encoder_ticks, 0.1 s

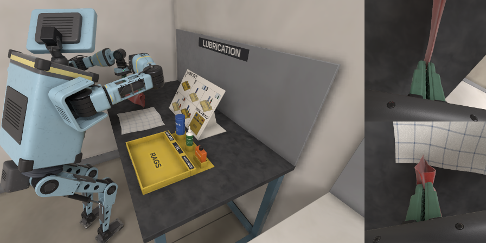R joints 127 23 -90 92 -83 92 -9, 520 -75 141, 1 1 -100, -98 19 0, 2. L joints 117 26 -77 86 87 -102 -42, 558 128 143, 0 1 -100, -98 20 0, 2. Torso joints 379. Base. Camera -251 -993 629, 68 50 -53, 59 -81 -1
3488,2309,1024,3100,1104,3094,1941,2,3382,2344,1174,3032,3041,882,1576,2,379,0,0,2048

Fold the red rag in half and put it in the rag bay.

3517,2363,1044,3115,1131,3134,1838,0,3449,2309,1139,3045,3107,886,1708,0,380,0,0,2048
